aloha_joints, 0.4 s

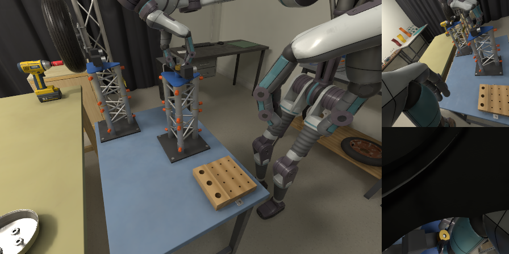R joints 90 36 -78 89 120 -99 -94, 603 -95 1089, -5 2 -100, -87 48 6, 20, tips 21 34 153, 34 74 155, 9 75 155. L joints 39 77 -20 117 92 -66 -15, 561 380 1133, 0 0 -100, -70 71 0, 48, tips 21 -24 153, 34 -92 155, 10 -93 155. Torso joints 546. Base. Camera 797 528 1283, -29 -75 -60, -93 36 -1
[0.689, 1.340, -0.352, 2.042, 1.610, -1.157, -0.259, 0.41, 0.021, -0.024, 0.153, 0.034, -0.092, 0.155, 0.010, -0.093, 0.155, 1.566, 0.623, -1.365, 1.548, 2.094, -1.736, -1.649, 0.17, 0.021, 0.034, 0.153, 0.034, 0.074, 0.155, 0.009, 0.075, 0.155, 0.546, 0.000, 0.000, 0.000]

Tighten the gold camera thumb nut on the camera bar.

[0.686, 1.341, -0.352, 2.043, 1.610, -1.155, -0.259, 0.41, 0.021, -0.024, 0.153, 0.034, -0.092, 0.155, 0.010, -0.093, 0.155, 1.534, 0.740, -1.338, 1.665, 2.063, -1.458, -1.309, 0.03, 0.023, 0.045, 0.151, 0.033, 0.072, 0.154, 0.009, 0.072, 0.153, 0.546, 0.000, 0.000, 0.000]
